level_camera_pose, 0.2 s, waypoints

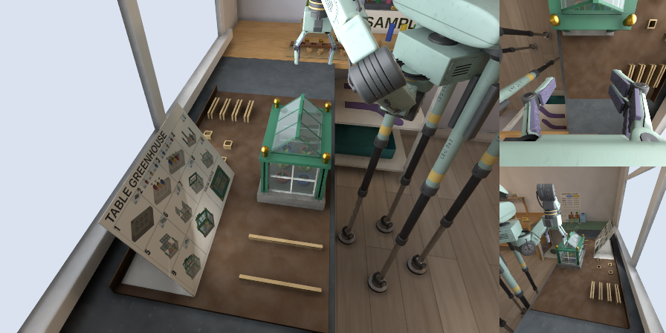R 191 443 947, 0 100 0, -98 0 19, 90. Base. Camera 750, -2 69 72, 100 2 0
R548611487500600500402500519090 B500500500

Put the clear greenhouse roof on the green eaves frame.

done
